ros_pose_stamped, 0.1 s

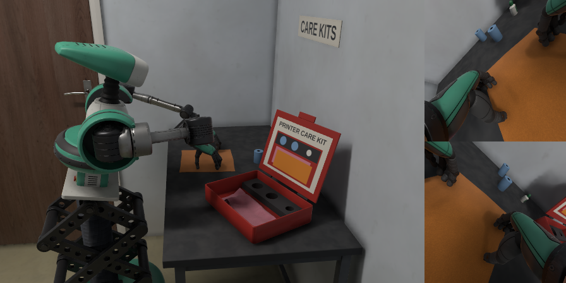R 464 137 15, 1 0 -100, 99 -15 1, 70, tips 15 4 125, 21 89 125, 4 89 125, -12 89 121, -28 92 108. L 516 318 14, 1 1 -100, -95 32 -1, 70, tips 15 -4 124, 21 -89 125, 4 -89 125, -13 -90 122, -27 -89 109. Base. Camera 111 -1280 716, 24 90 -37, 97 -26 0
right_pose: {position: {x: 0.4644, y: 0.1370, z: 0.0146}, orientation: {x: 0.758, y: 0.652, z: 0.002, w: 0.002}}
right_gripper: {position: 0.0698}
right_thumb: {thumb_x: 0.0146, thumb_y: 0.0044, thumb_z: 0.1245}
right_index: {index_x: 0.0212, index_y: 0.0892, index_z: 0.1252}
right_middle: {middle_x: 0.0041, middle_y: 0.0893, middle_z: 0.1249}
right_ring: {ring_x: -0.0124, ring_y: 0.0895, ring_z: 0.1212}
right_little: {little_x: -0.0277, little_y: 0.0918, little_z: 0.1083}
left_pose: {position: {x: 0.5161, y: 0.3178, z: 0.0143}, orientation: {x: -0.582, y: 0.813, z: 0.000, w: 0.005}}
left_gripper: {position: 0.0701}
left_thumb: {thumb_x: 0.0148, thumb_y: -0.0040, thumb_z: 0.1240}
left_index: {index_x: 0.0215, index_y: -0.0893, index_z: 0.1251}
left_middle: {middle_x: 0.0039, middle_y: -0.0888, middle_z: 0.1247}
left_ring: {ring_x: -0.0126, ring_y: -0.0901, ring_z: 0.1217}
left_little: {little_x: -0.0272, little_y: -0.0888, little_z: 0.1093}
base: {forward: 0.0000, left: 0.0000, turn_left: 0.000}

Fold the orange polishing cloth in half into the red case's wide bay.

right_pose: {position: {x: 0.4654, y: 0.1368, z: 0.0094}, orientation: {x: 0.758, y: 0.652, z: 0.001, w: 0.001}}
right_gripper: {position: 0.0697}
right_thumb: {thumb_x: 0.0146, thumb_y: 0.0053, thumb_z: 0.1242}
right_index: {index_x: 0.0211, index_y: 0.0886, index_z: 0.1253}
right_middle: {middle_x: 0.0041, middle_y: 0.0886, middle_z: 0.1249}
right_ring: {ring_x: -0.0125, ring_y: 0.0896, ring_z: 0.1212}
right_little: {little_x: -0.0278, little_y: 0.0920, little_z: 0.1083}
left_pose: {position: {x: 0.5151, y: 0.3182, z: 0.0085}, orientation: {x: -0.583, y: 0.813, z: 0.002, w: 0.002}}
left_gripper: {position: 0.0704}
left_thumb: {thumb_x: 0.0153, thumb_y: -0.0038, thumb_z: 0.1246}
left_index: {index_x: 0.0215, index_y: -0.0895, index_z: 0.1251}
left_middle: {middle_x: 0.0036, middle_y: -0.0899, middle_z: 0.1252}
left_ring: {ring_x: -0.0126, ring_y: -0.0902, ring_z: 0.1217}
left_little: {little_x: -0.0278, little_y: -0.0913, little_z: 0.1084}
base: {forward: -0.0001, left: 0.0000, turn_left: 0.000}
